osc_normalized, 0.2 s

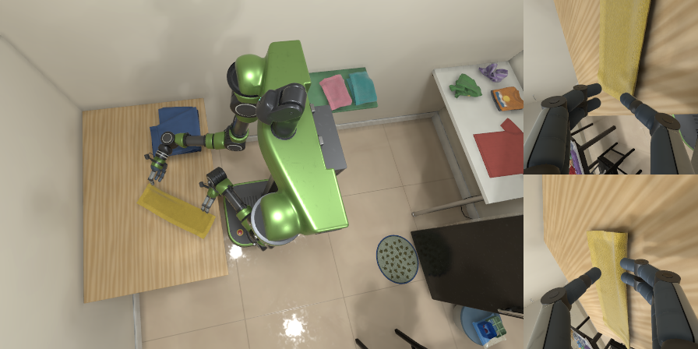R 562 -157 87, 38 52 -76, -46 -61 -64, 27, tips 0 -22 146, 12 22 147, -12 22 146. L 314 33 88, 46 61 -65, -39 -51 -76, 26, tips 0 22 146, 12 -21 146, -12 -21 146. Base. Camera 205 300 1524, -13 -27 -95, -98 18 9

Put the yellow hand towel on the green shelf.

[-0.009, 0.032, 0.031, -0.066, -0.016, 0.125, 0.14, 0.000, -0.103, 0.000, 0.000, 0.104, -0.001, 0.000, 0.105, 0.000, 0.028, 0.080, 0.048, -0.012, 0.007, -0.055, 0.59, 0.000, 0.000, 0.000, 0.000, 0.000, 0.000, 0.000, 0.000, 0.000, 0.000, 0.000, 0.000]
